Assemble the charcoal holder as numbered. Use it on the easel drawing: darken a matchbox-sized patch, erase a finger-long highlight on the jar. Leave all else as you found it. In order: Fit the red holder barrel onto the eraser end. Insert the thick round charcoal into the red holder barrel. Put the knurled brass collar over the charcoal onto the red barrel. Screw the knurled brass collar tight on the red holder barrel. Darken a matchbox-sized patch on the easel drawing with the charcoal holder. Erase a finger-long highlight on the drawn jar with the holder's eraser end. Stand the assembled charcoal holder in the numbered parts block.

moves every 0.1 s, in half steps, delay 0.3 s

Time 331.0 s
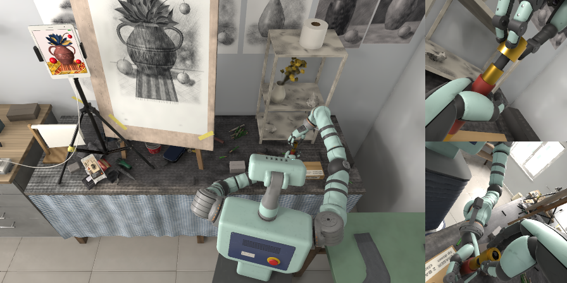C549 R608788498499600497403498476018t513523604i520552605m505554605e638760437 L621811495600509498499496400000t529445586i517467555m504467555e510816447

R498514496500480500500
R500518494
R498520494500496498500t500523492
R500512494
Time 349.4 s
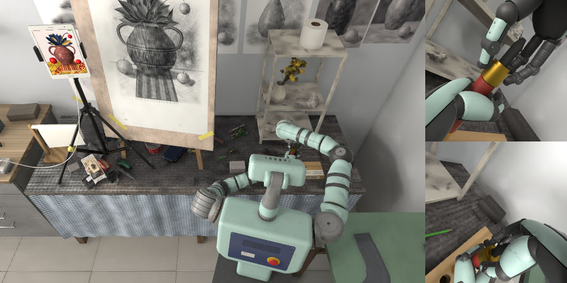C549 R609796497497600502599503514025t515521604i522559605m506558605e633738436 L621811495600509498499496400000t529445586i517467555m505467554e510816447

R500496498502464500500m500499500
R500498496502436500500
R500498496502414500500t499500500i500499500 Lm500492494
R500496496504402502500
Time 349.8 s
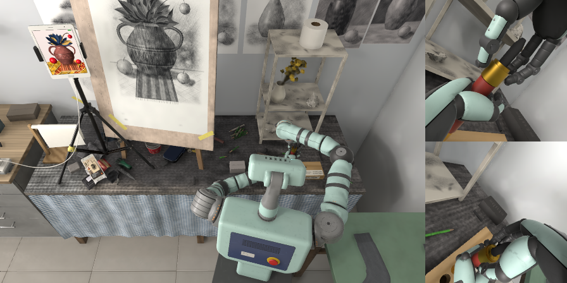C549 R608796497497600501597503526029t514519604i521560605m506559605e636739435 L621811496600509498499496400000t529445586i517467555m505467554e510816447

R502496496504398502500
R502496498504396500500m500500499
R500498498504396500500 Lm500492495
R498498498504394500500
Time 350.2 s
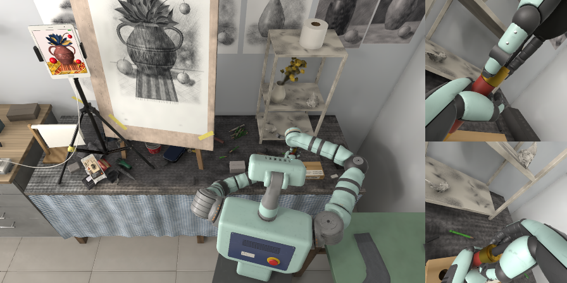C549 R609796496495600501557502582029t514518604i521560606m506559605e654749427 L621811495600509498499496400000t529445586i517467555m504467554e509816447

R498498500504394500500
R500498500504396500500m500500501 Li502492493
R500498500504396500500
R498498500504396500500
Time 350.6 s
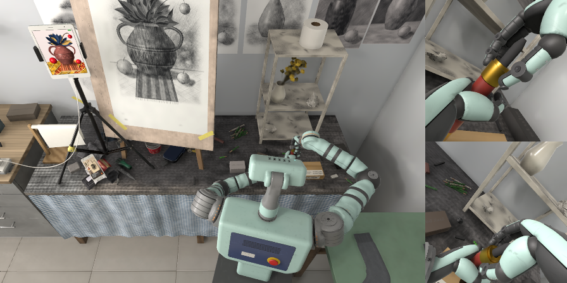C549 R609796496496600500491500600029t514518604i521560606m506560605e663757419 L621811495600509498499496400000t529445586i517467555m504467554e510816447

R496496500504394500500
R496496498504394500500i499500500 Lm501492495
R494498498506394498500t499500500
R494498498506396498500
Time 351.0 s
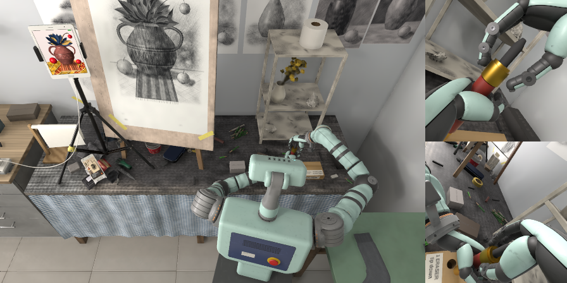C549 R609796497496600499417497556029t514518604i521560605m506560606e661766421 L622811495600509498499496400000t529445586i517467555m504467554e510816447

R496494498504396498500
R496494498504408498500 Li501492493
R494496496504446496500
hold
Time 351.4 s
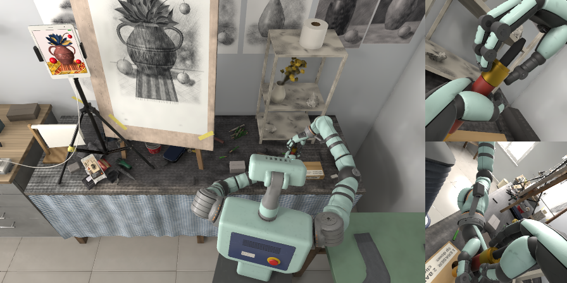C549 R609796497495600500402495480029t513518604i520560605m506560606e644764434 L622811495600509498499496400000t529445586i517467555m505467554e510816447

R500496494
hold
hold
hold
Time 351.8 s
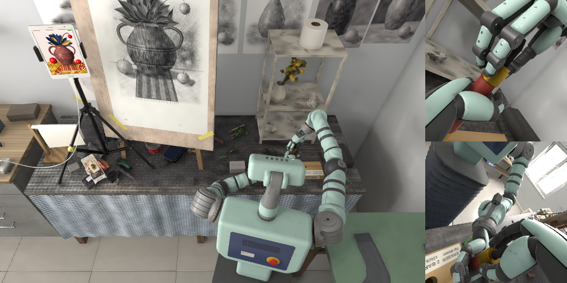C549 R609796497496600500410497457029t513518604i520560605m506560606e635761438 L621811495600509498499496400000t529445586i517467555m505467554e510816447

Rt500501500i500498500m500498500
R498496496500500500500t500505500i500494500m500494500
hold
Rt500502500i500494500m500494500
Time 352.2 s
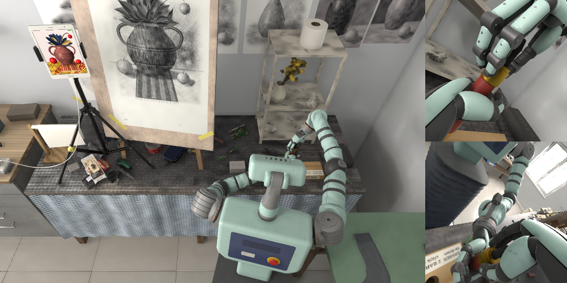C549 R609796497497600500409497458028t513519604i520559605m506560606e635761438 L621811496600509498499496400000t529445586i517467555m505467554e510816447

Rt500502499i500498499m500498499
R498498496t501512497i499494498m499494497
Rt502522494i499491497m499491496
Rt502525491i498489496m499489495
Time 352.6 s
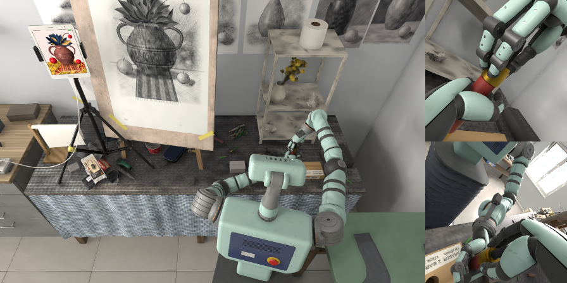C549 R609796497497600500410497458022t513520605i520554606m506555606e635761438 L621811495600509498498496400000t529445586i517467555m505467554e510816447

R498496496500502500500t502524492
R498496496498524500500i498488496m500488495
R498496496498552500500e557532473
R500496496498578500500
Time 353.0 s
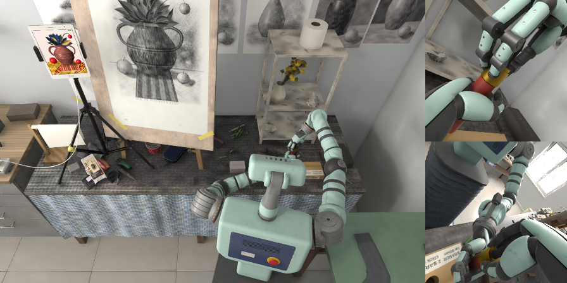C549 R609796497497600500409497458019t513523604i520554605m505555605e635761438 L621811496600509498498496400000t529445586i517467555m505467554e509816447

R502498496496596500500
R500496496496604502500
R498496496498606502500 Li501492493
R498498496498604500500
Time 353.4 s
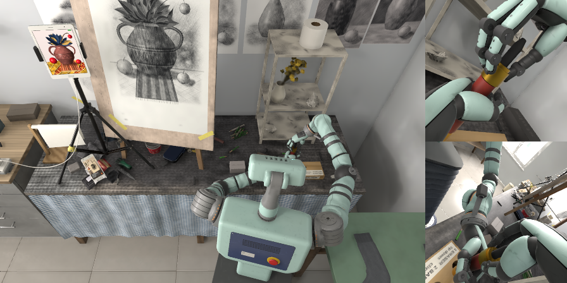C549 R609796497498600499401498511019t512522604i520553605m505555605e651768429 L622811495600509498498496400000t529445586i517467555m505467554e510816447

R498498496496604500500
R498496498496604502500
R498498498498604502500
R498498496496606500500 Lm500492494
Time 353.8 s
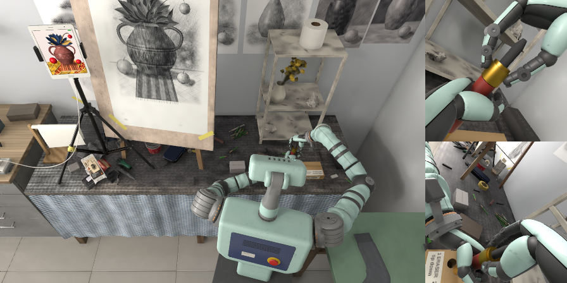C549 R609796497497600499438499579019t512523604i520553605m505555605e663766419 L622811495600509498499496400000t529445586i517467555m505467554e510816447

R498498496496606500500
R498498498496606500500
R498496498496606498500
R498496496494606498500t504524491
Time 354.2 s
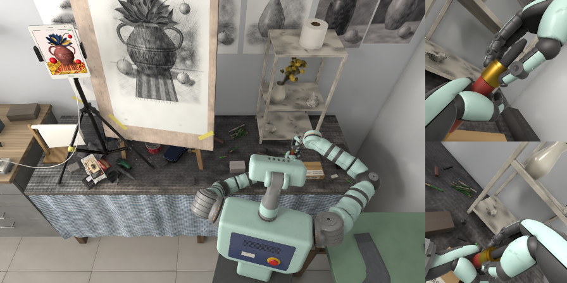C549 R609796497495600500512501599019t512523604i520554605m506555605e662757421 L622811495600509499499496400000t529445586i517467554m504467554e510816447

R498496496494606498500
R496496496494604498500
R496496496494602498500 Lm501492495
R498496496496570496500
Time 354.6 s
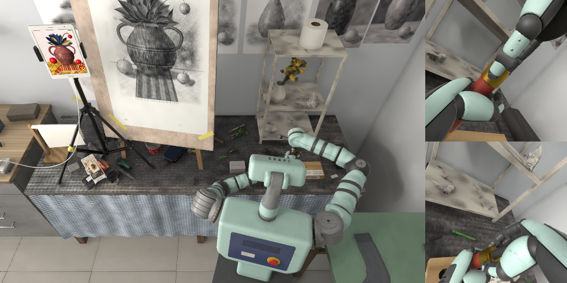C549 R609796497494600500573504568019t512523604i520554605m506555605e652749428 L621811495600509499499496400000t529445586i517467554m504467554e510816447

R498496496500528496500 Li502492494
R500496496
hold
R500496496498500500500
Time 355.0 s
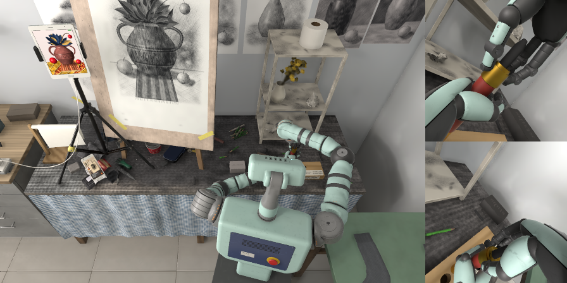C549 R609796497495600501599504515019t513523604i520554605m506555605e635739435 L621811495600509499499496400000t529445586i517467554m504467554e510817447

hold
hold
Rt502517495i498491497m499491497
Rt501505499i499497499m500497499
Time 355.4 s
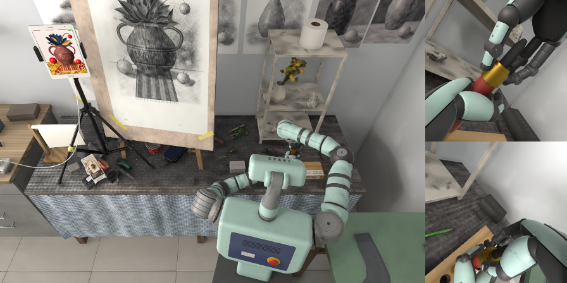C549 R609796497496600501599504514019t513523604i520554605m506555605e634739436 L621811495600509499499496400000t529445586i517467555m505467554e510816447

Rt500499500i500501500m500501500
Rt500499500i500501500
Rt500499500i500502500m500502500
Rt500498500i500502500m500502500
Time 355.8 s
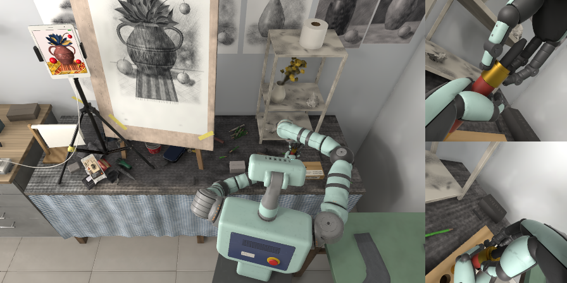C549 R609796497496600501599504514021t513522604i520555605m505555605e634739436 L621811495600509499499496400000t529445586i517467555m505467554e510816447

Rt499497500i500502500m500503500
Ri500502500
R498496498500494500500i500501500
R500496498502468500500
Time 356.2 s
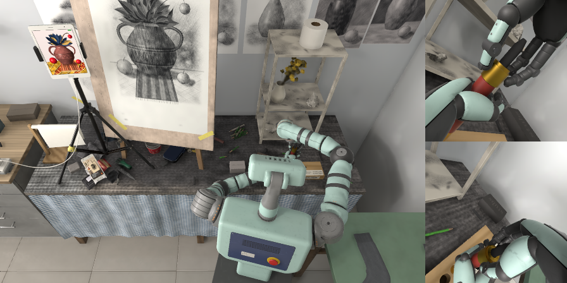C549 R609796497496600501599504514026t513519604i521558605m505558606e634739436 L621811496600509498499496400000t529445586i517466555m505467554e510816447

R500496498504438500500t500501500
R502498496504416500500
R502498496504402500500 Lm500492495
R500496498504398500500 Li501492493
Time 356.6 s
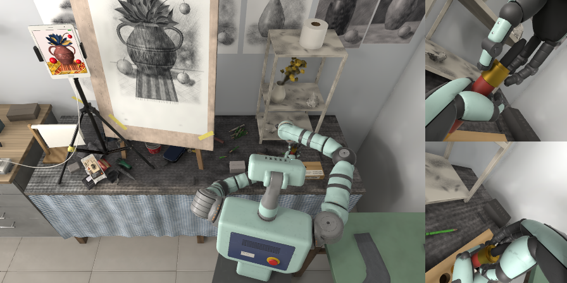C549 R609796497495600501595504531029t513518604i521559605m505560606e637740435 L621811496600509498499496400000t529445586i517466555m505467554e510816447

R500496500504396500500
R498498498504396502500i499500500
R498498498504396502500
R500498498504394500500
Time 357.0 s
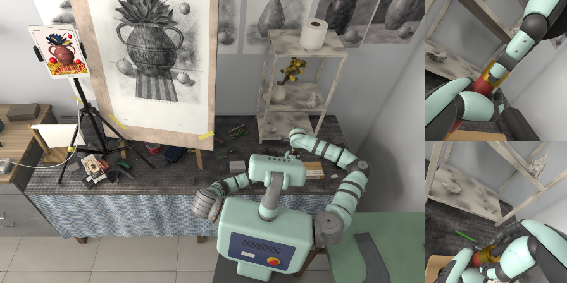C549 R609796497496600500541502591028t513519604i521559605m505560606e657753425 L621811495600509498499496400000t529445586i517466555m504467554e510816447

R500498500506396502500
R498498500504396502500
R496498500504396500500
R496498500506394500500 Lm501492495
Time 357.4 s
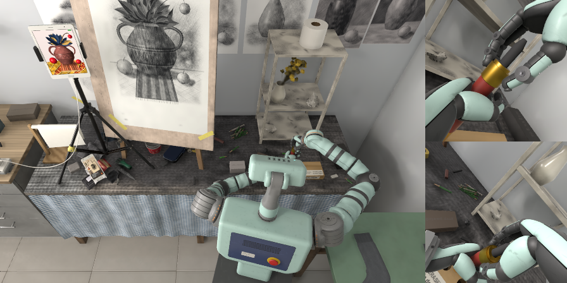C549 R609796497496600499473500596028t513519605i520560606m505560606e664760418 L622811495600509498499496400000t529445586i517466555m504467554e510816447

R496496500506396502500
R496496498504396500500
R496496496504394498500
R494496496506394500500
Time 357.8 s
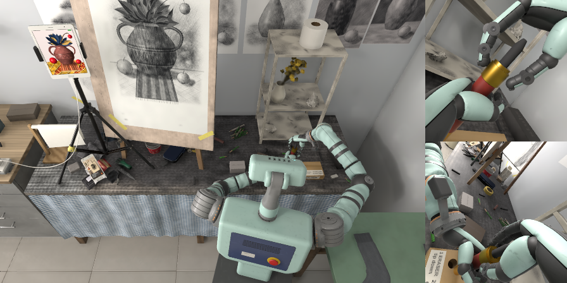C549 R610796497496600499413497549028t513519604i520560606m505560606e661767421 L622811495600509498499496400000t529445586i517466555m505467554e510816447

R494496498506406500500 Li502493493
R496496498504444498500
hold
hold
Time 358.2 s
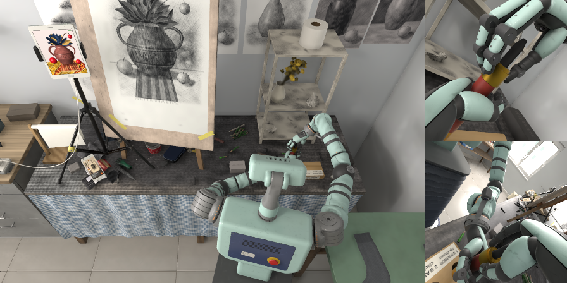C549 R609796497494600500406494466028t513519605i520560606m505560606e638763437 L622811496600509498499496400000t529445586i517466555m505467554e510816447

R500496494500500496500
hold
R498498496
Rt500503500i500496500m500496500 Li501493492m500492494
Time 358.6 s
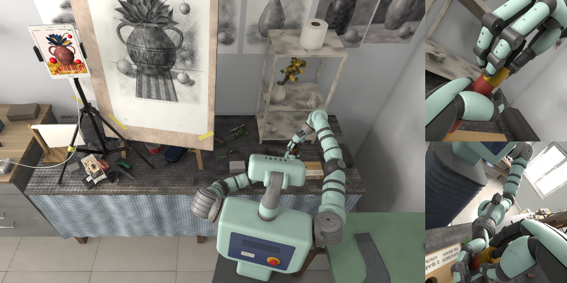C549 R609796497495600500409496458028t513519605i520560606m505560606e635762438 L622811495600509498499496400000t529445586i517466555m505467554e510816447

Rt500505500i500494500m500494500
Rt500505500i500494500m500494500
Rt499500500i500499500m500494500 Lm500492495
Rt500507498i500496498m500497498 Li501492493
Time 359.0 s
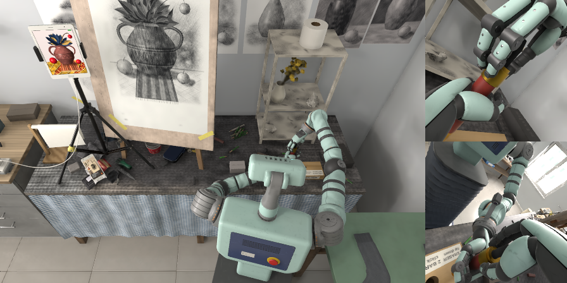C549 R609796497496600500409496458023t513521605i520557606m505557606e635762438 L621811496600509498499496400000t529445586i517467554m505467554e510816447

Rt501517495i499492497m500493496
Rt502523493i499490497m499491496
Rt502521493m499491496
R498496494500506500500t502521493i498489497m499490496
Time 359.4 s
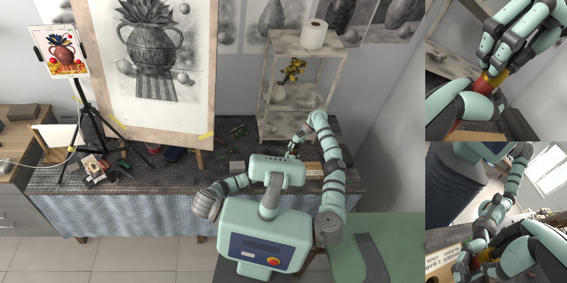C549 R609796497496600500409496458020t513522604i520555605m506555605e635762438 L621811495600509498498496400000t529445586i517467554m504467554e510816447

R498496496500532500500m500489496e532524485
R498496496498562500500t502521492 Lm501492495
R500496496496584502500t503523492i498488496m500489495
R502498496496598502500m500488495
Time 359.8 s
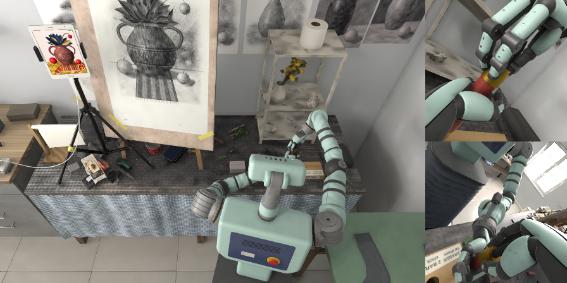C549 R609796497496600500407497462019t513523604i520555605m505555605e636762438 L621811495600509498498496400000t529445586i517467554m504467554e509816447

R500496496496604502500
R498496498496606502500
R498496498496606500500
R498498496496604500500e533480471
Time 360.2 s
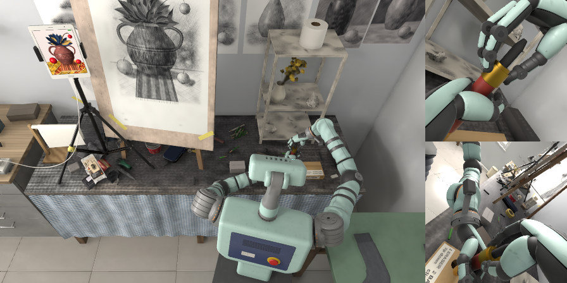C549 R609796497496600499404497527019t513523604i520554605m506555605e652770428 L622811495600509498498496400000t529445586i517467554m505467554e510816447

R498496496496604502500
R498496498496604502500 Li502492494
R498498498496604500500
R498498498494606500500
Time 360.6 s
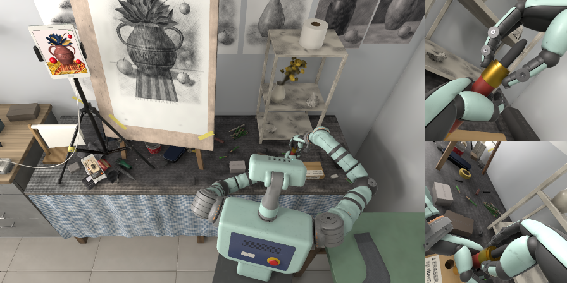C549 R609796497495600500460498592019t513523604i520554605m506555605e664766418 L622811495600509498499496400000t529445586i517467554m505467554e510816447

R496496498494606500500 Lm500492496
R496496496494606498500
R496498496494606498500
R498496496494606498500e417438548 Lm501492495
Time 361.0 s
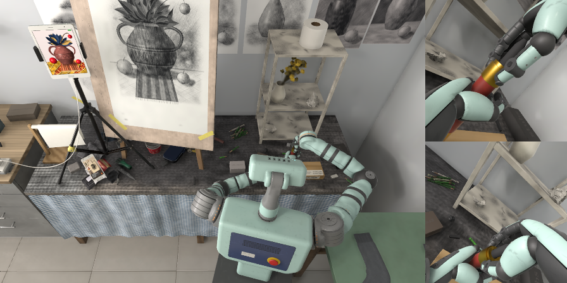C549 R609796497494600500528502596019t513523604i520555605m506555605e661759421 L622811495600509499499496400000t529445586i517467555m505467554e510816447

R498496496494606498500
R498496496494596498500e407442534
R498494496496556498500 Li501492493
R500494496500520498500
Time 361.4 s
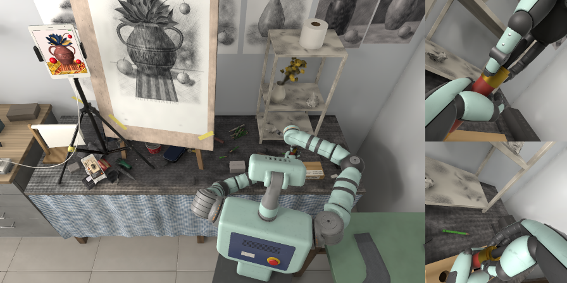C549 R609797497494600501592505538019t514523604i520555605m506554605e642744433 L621811495600509499499496400000t529445586i517466555m505466554e510816447

hold
hold
hold
hold
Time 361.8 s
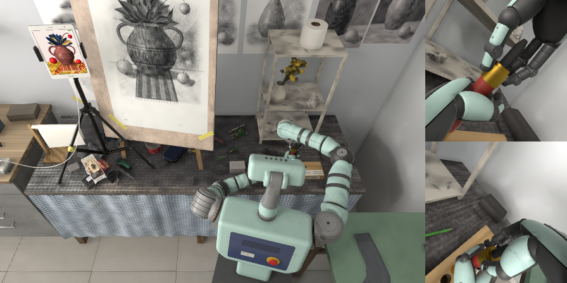C549 R609796497495600502599505514019t514523604i520554605m506554605e635739436 L621810495600509498499496400000t529445586i517466555m505466554e510816446

Rm499489495
Rt501511497i499494499m499495498
Rt500499500i500501500m500500501 Lm500492494
Rm500501500
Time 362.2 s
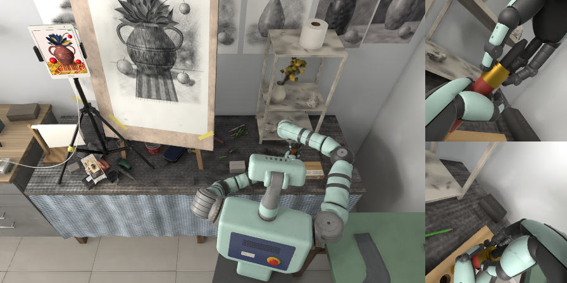C549 R609796497495600501599505514019t514523604i520554605m506554605e635739436 L621811495600509498499496400000t529445586i517466555m505466554e510816447

Rt500499500i500501500m501502500
Rt500499500i500502500m500502499
Rt500497500i500503500m500503500
Ri500503500m500503500
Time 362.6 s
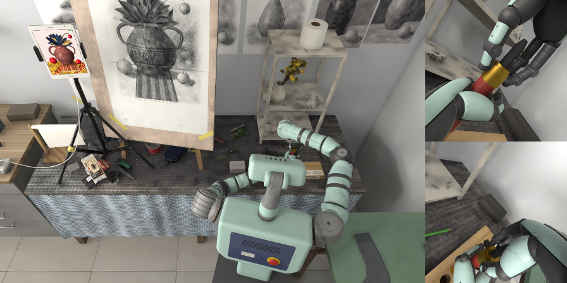C549 R609796497495600501599505514023t514521605i521556605m506556606e635739436 L621811495600509498499496400000t529445586i517467555m504467554e510816447

R498496498
Rt499500500i499501500
hold
R500496498500482500500m499500500
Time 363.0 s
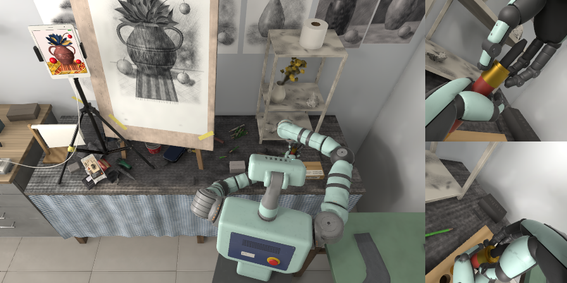C549 R609796497495600501599505514028t514518605i521559606m506559606e635739436 L621811496600509498499496400000t529445586i517466555m504467554e510816447

R500496498502454500500
R500498496504430500500
R500498496504412500500
R500496498504402500500
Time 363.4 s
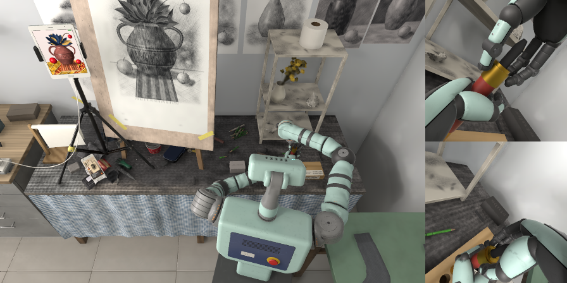C549 R609796497495600501595504530029t513518605i520560606m505560606e639741434 L621811496600509498498496400000t529445586i517466555m504467554e510816447

R500496498504400500500
R500498498506400500500
R500498498506400500500 Li502493493
R500498500504400500500
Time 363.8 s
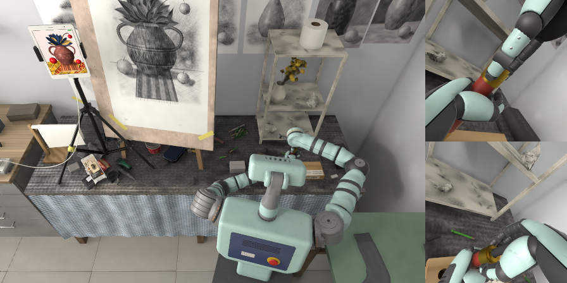C549 R609796497495600500553503585029t513518605i520560606m505560606e655751426 L621811495600509498498496400000t529445586i517466555m504467554e510816447

R498498500504400502500
R498498500504400502500 Lm501492495
R496496500506400502500
R496496500506400502500
